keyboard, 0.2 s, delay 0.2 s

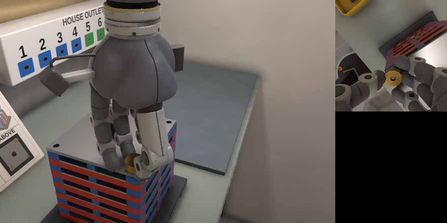R -33 262 314, 0 100 0, -51 1 86, 23, tips 0 -21 175, 30 13 175, 0 25 178, -30 12 175. Base. Camera 462, 2 51 86, 100 -4 0

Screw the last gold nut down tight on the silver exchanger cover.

> e23 x15
